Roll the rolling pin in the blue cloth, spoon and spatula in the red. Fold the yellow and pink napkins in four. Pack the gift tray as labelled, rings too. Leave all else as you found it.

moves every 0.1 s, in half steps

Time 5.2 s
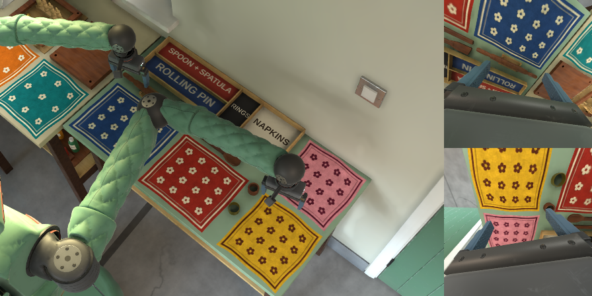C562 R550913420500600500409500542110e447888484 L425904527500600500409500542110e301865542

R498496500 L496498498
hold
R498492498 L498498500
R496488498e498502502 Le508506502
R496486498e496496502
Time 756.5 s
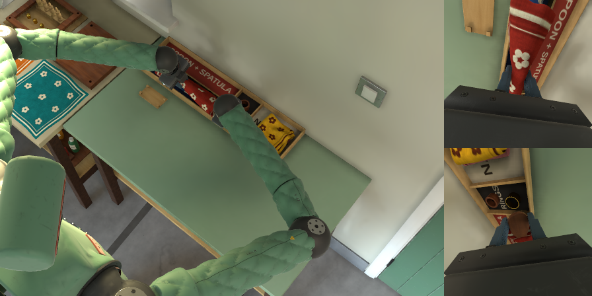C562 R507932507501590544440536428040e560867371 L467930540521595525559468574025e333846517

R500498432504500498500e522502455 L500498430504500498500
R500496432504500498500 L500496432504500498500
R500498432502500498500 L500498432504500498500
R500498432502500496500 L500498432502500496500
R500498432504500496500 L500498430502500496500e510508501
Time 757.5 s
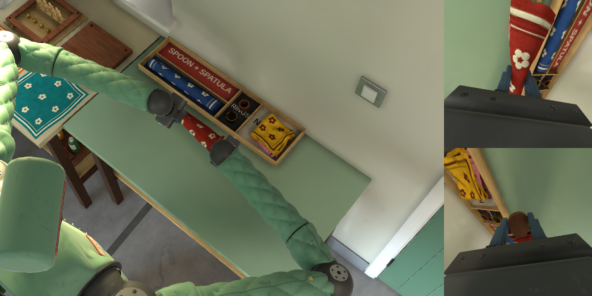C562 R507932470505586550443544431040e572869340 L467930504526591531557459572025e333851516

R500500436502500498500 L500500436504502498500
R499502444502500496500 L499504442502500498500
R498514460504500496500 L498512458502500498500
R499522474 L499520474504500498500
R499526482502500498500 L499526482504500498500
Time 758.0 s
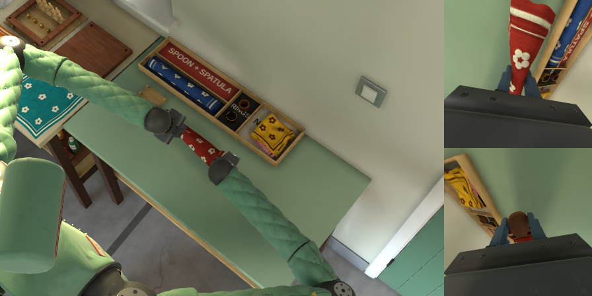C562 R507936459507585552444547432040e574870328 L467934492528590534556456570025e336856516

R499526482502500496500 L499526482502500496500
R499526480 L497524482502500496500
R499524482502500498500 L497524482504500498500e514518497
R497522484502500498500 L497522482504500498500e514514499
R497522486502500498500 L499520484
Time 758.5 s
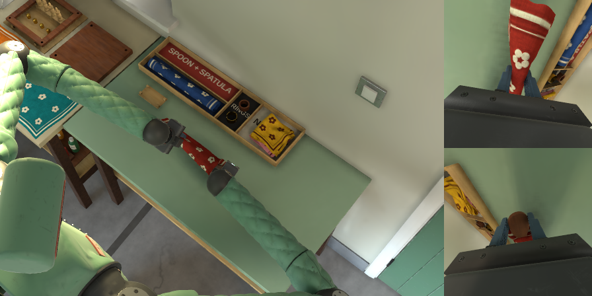C562 R507943455509584554444549433040e573874324 L467942488530588536555453569025e337860514

R497520490502500498500 L499520490
R496516494 L496518494
R496516496e496506506 L494516494
R496516496e498504506 L496514496
R496516494 L496516496
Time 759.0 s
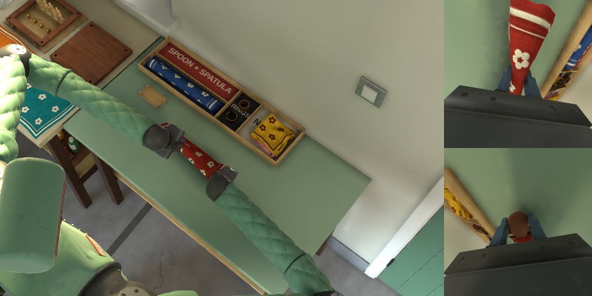C562 R506949454509583554445550433040e572877323 L466947487530588536555453569025e338863514

R496514494 L496516494
R496508496
hold
hold
hold
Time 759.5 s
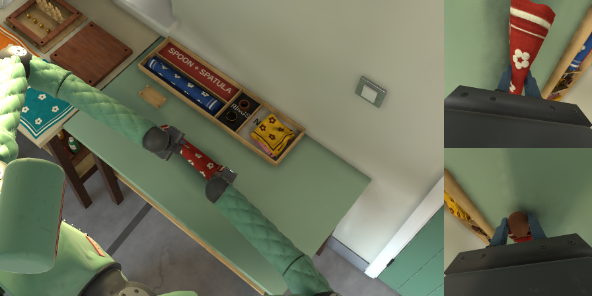C562 R506950453510583554445550433040e572878323 L466949486530588536555453569025e338865513

L498498498
L498500500
hold
hold
hold
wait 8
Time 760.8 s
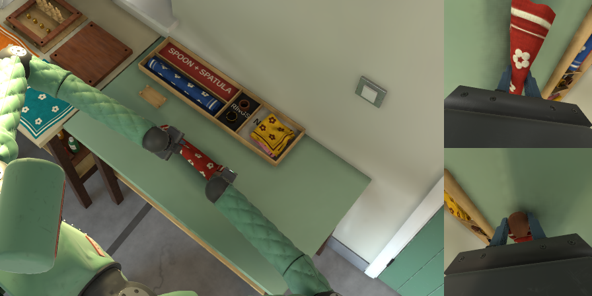C562 R506950453510583554445550433040e572878323 L466949486530588536555453569025e338865513

hold
hold
hold
hold
hold
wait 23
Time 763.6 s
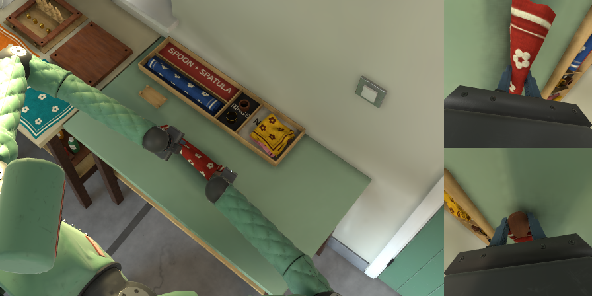C562 R506950453510583554445550433040e572878323 L466949486530588536555453569025e338865513

hold
hold
hold
hold
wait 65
R498502498
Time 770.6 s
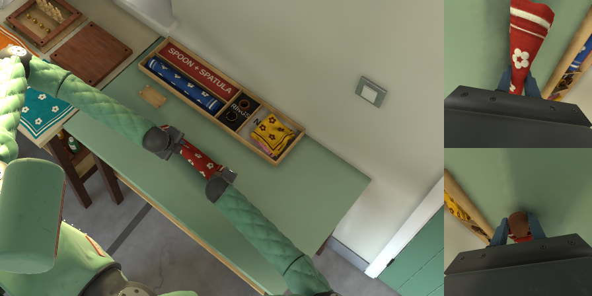C562 R506950453510583554445550433040e572878323 L466949486530588536555453569025e338865513

R498498498504500498500
R498494498506500494500
R498490498508500492500
R500488498508500494500 L498496498502500500515
R500488498508500494500
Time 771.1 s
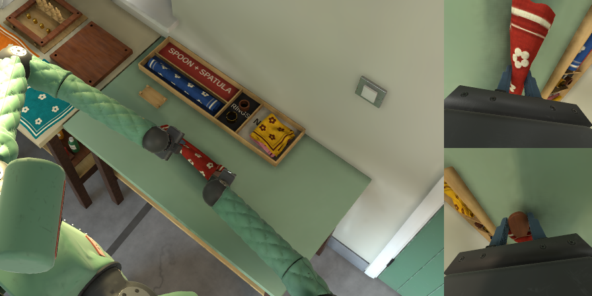C562 R506949453513580559447556436040e571879321 L466949486530588536555453569025e338865513

R500488498510500493500 L498498498500500502523
R498490498510502493500
R498492500510500493500 L500494498498500502507
R500494500508500492500 L500492498
R500496498508500494500 L500492498498500502507
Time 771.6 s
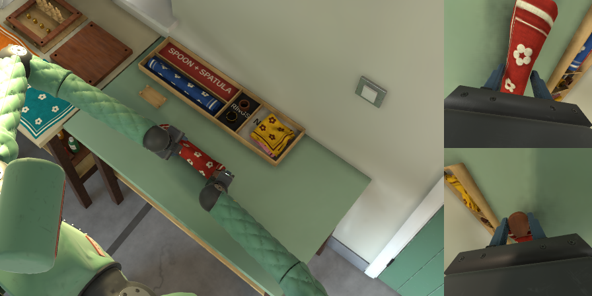C562 R506947453519573565451565441040e570882319 L466949486529589535555454570055e338864513

R500496498510500495500 L498494498498500502500
R500494498510500493500 L498490498498500502500
R498494498510500493500 L494480496494498502500
R498496498508500492500 L490470493488494503503
L488466493486492503500
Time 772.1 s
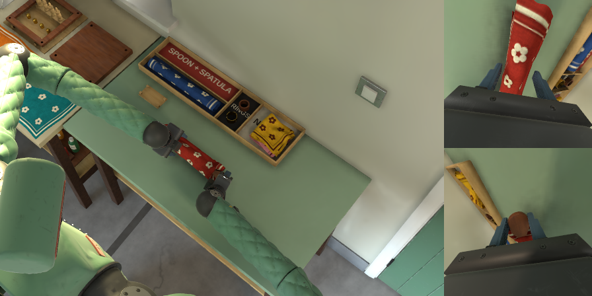C562 R506946453523566571456572447040e569885317 L464945486526591531555460573065e337862514

L488466493486494503500
R500496498502500500500 L488466493486494503500
L488468491488492503500e498484504
L492480494e502488504
hold
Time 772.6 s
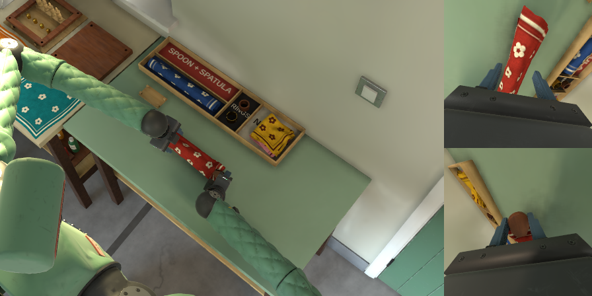C562 R506946453524566572456573448040e568885316 L462937484523595522551469580065e334858515

L500498498
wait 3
R498498500
hold
hold
R500498498
hold
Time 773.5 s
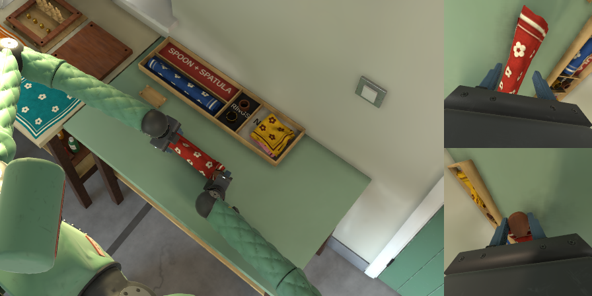C562 R506946454524566572456573447040e568886316 L462937484522595522551469580065e334858515

hold
hold
L494492504492488498500
L487486511484476495500
L483482513482472495500
L483482513482472497497
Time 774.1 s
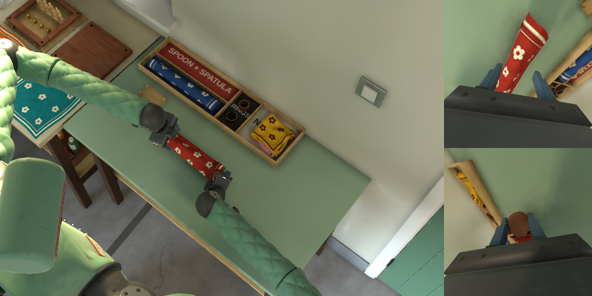C562 R506946454523566572456573447040e568886316 L460935486522596516538476589065e329857514

L485482513482472497500
L485484513482472497496
L485484513482472499500
L485486511482472499500
L485488513482470497500e484494497
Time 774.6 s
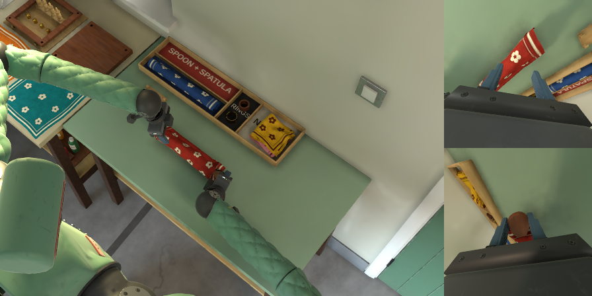C562 R506946454524566572456573447040e568886316 L456932490521598506512492599061e322856513

L487494511484470497496
L489496509484470495500
L487500509484468495500
L487500511484468495500
L489500509484470495495
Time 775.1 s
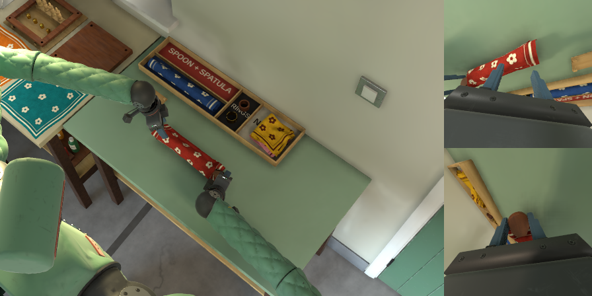C562 R506946454524566572456573447040e568886316 L452931494525597497482508598057e315856511

L487500511484468497500
L487502509482468497500
L489502509482468497500
L489500509484470497496
L487500509482470499500
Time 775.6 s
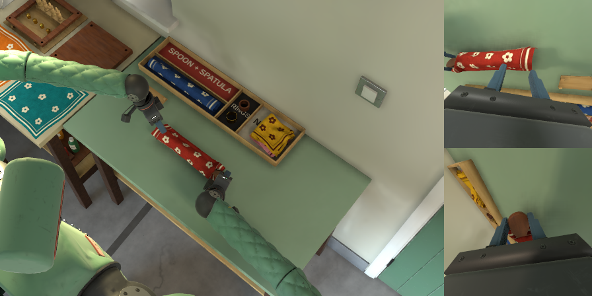C562 R506946454524566572456573447040e568886316 L449932497530595490454524586048e308857508

L489500509482470499500e490502495
L489500509482468499500e488500495
L488500507482468499496e490500495
L487502509480468501500
L489502509480470501500
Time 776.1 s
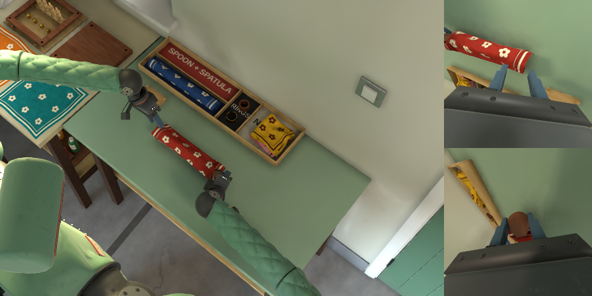C562 R506946454524566572456573447040e568886316 L446933501534592482432537563044e303856506

L489500509480470501500
L487500509480470501496
L487500509480470501500
L490500507482472501500
L496498504490484501500
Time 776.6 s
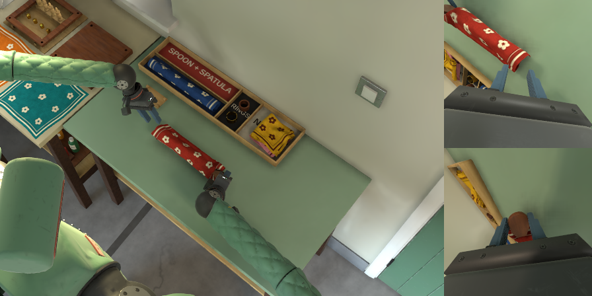C562 R506946454524566572456573447040e568886316 L443934504540588476418546533040e298856504

hold
hold
L500496498500500500500
hold
hold
L494498502492488502497
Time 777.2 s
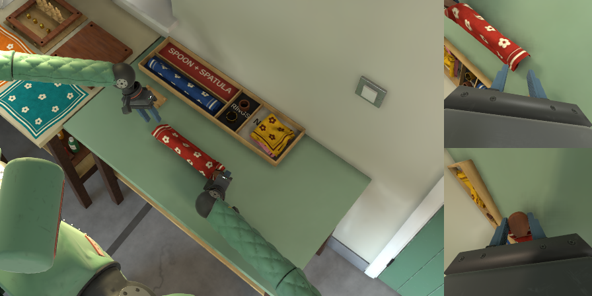C562 R506946454524566572456573447040e568886316 L442934504540588475417546530040e298856504

L490500507482474503495
L487502509478470503500
L487502509478470503497
L492504506478472503500
L498506502480474501500
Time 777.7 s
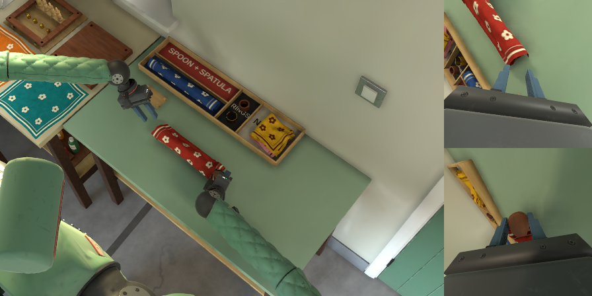C562 R506946454524566572456573447040e568886316 L439936507545584469412547498034e295857502

L498506500480474501500
L498506500478476501497e502504500
L498508498478476501500
L500508498480476501500
L498508498478476501500
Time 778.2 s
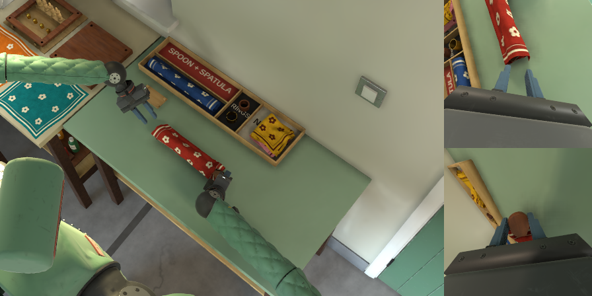C562 R506946454524566572456573447040e568886316 L439939507552577464415543468031e293857501

L498508500478476501497
L498508500478478501500
L500508498476478501500
L498508498476478503500
L498508498476478503500
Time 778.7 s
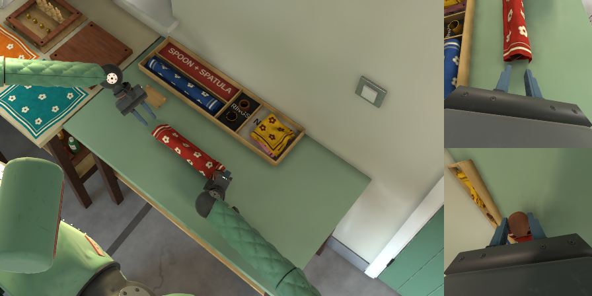C562 R506946454524566572456573447040e568886316 L439942508560569460425531442028e291860499

L498508498476480503500
L500508498476480503497
L500506500476482503500
L500508498478484503500
L502506496482486501500
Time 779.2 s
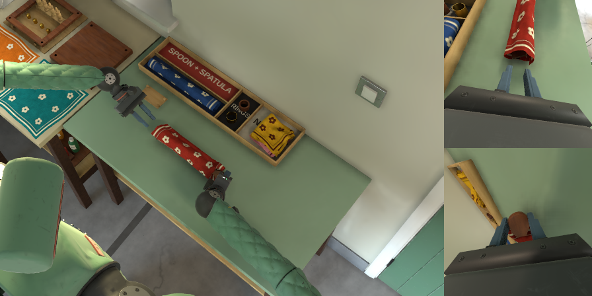C562 R506946454524566572456573447040e568886316 L439945508566561456436514424025e290863498

L504506494484488501500
L504504492486490503500
L504504492488492503500
L504504494486492501500
L504504494486492501500
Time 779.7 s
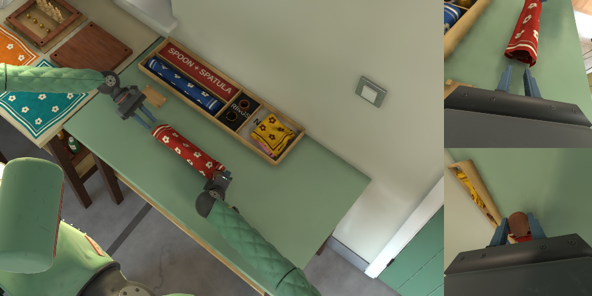C562 R506946454524566572456573447040e568886316 L440947507569556454444501417025e291866497

L504504494486492501500
L504504494488492501500
L502502496492494502500
hold
hold
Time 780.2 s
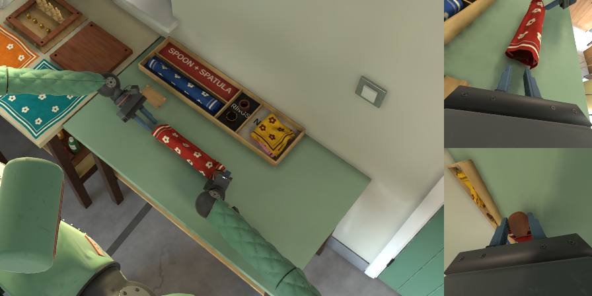C562 R506946454524566572456573447040e568886316 L440948506571552453449492415025e292868496

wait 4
L500494498
hold
hold
L500498496
L500498496502502500500
L498494492506506496500
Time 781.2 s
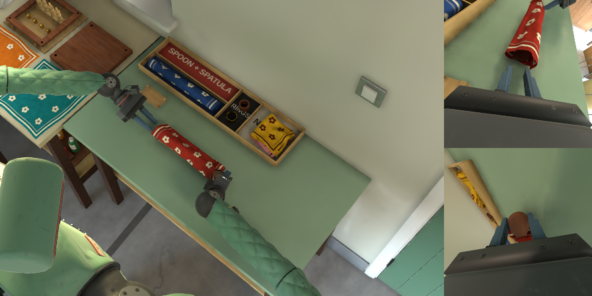C562 R506946454524566572456573447040e568886316 L440948506571552453448493415025e292867496

L495490486508510492497
L493490484510510493500
L493490484512510493500
L493490484512512493500e504500502
L493490484510512493497e504500502
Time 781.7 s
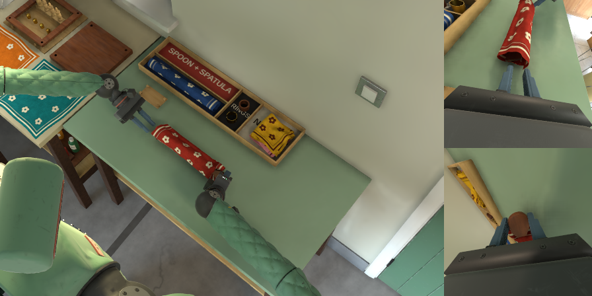C562 R506946454524566572456573447040e568886316 L439946503570553451440505420022e290866496

L493490484510512493500e506502502
L493490484510512493500
L497492486510510493500
L501494486508506494500
L503496488506504496500
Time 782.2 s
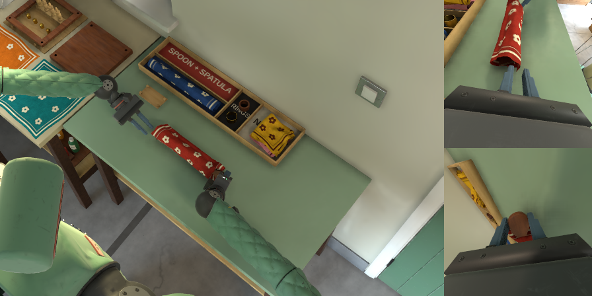C562 R506946454524566572456573447040e568886316 L438945499568553449433517427019e288866495

L505498490504504496500
hold
L500496496
hold
hold
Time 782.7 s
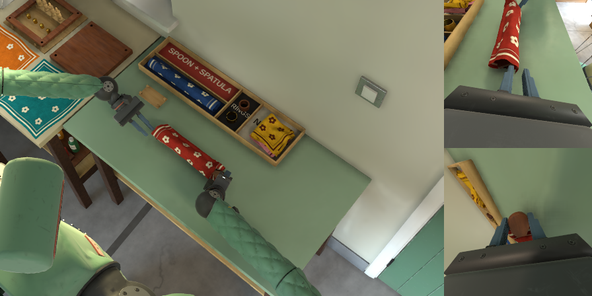C562 R506946454524566572456573447040e568886316 L438945498568552449432519429019e288866495

L504500494
L508504492502502498500
L511506491
L513506491
L511506491
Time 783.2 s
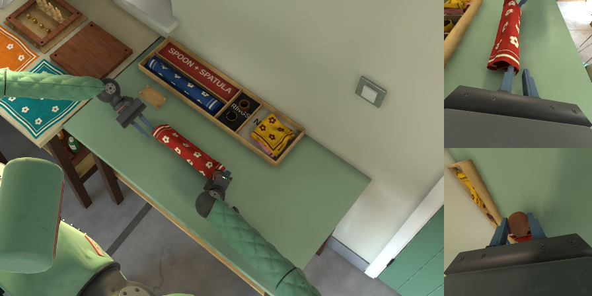C562 R506946454524566572456573447040e568886316 L440947497568552449432520430019e290868495

L509504490502500500500
L504502492
L502498496
hold
L500496498500500500494
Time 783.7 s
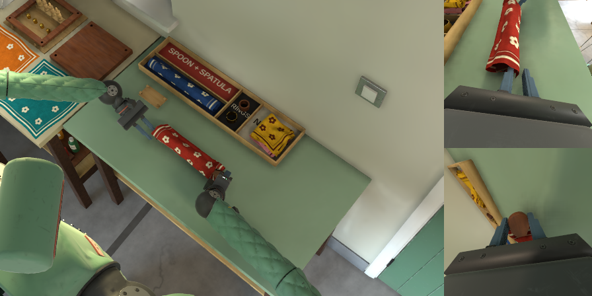C562 R506946454524566572456573447040e568886316 L442948496568553449432521430019e291869496

hold
hold
L500498498500500500495
hold
L500496498500500500497
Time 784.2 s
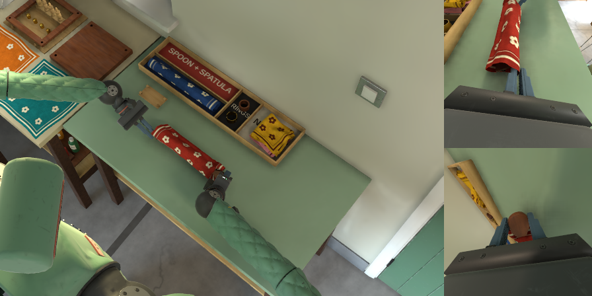C562 R506946454524566572456573447040e568886316 L442948496568552449432520430002e291869495

hold
hold
hold
L500498498502500500497
hold
hold
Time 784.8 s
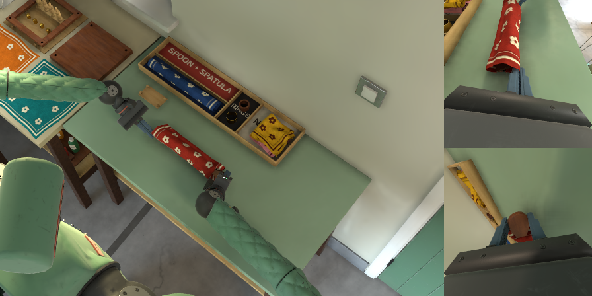C562 R506946454524566572456573447040e568886316 L442948496568553449432521430002e291869496

L496498494506506494504
L494500492515510491500
L494502492519510491500
L494502492519512491500
L492502492519512491500
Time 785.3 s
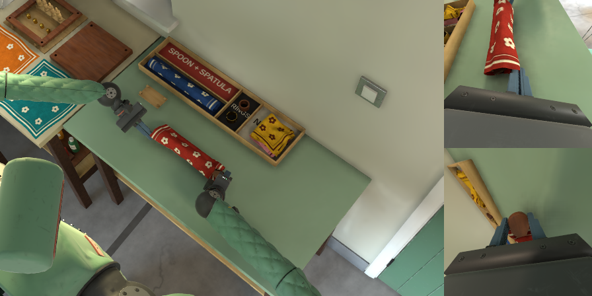C562 R506946454523566572457573447040e568886316 L440949494568554450428535440002e290869495

L494502492519512489500
L496502494521512489500
L496502496525514487500
L498500498525514487500
L498500496525514487500
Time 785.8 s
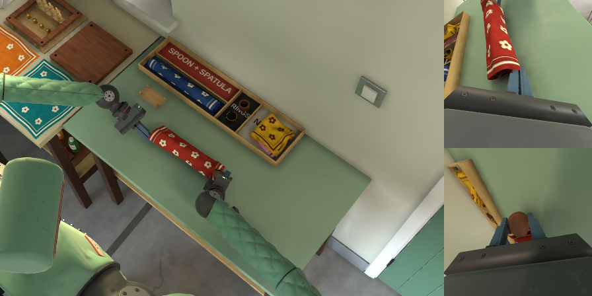C562 R506946454523566572457573447040e568886316 L439950494568557454427554459002e288870493

L498500496525516487500
L498500498525514487500e506504502
L502500502521512487500
L506498506517510489500
L508496508517508491500
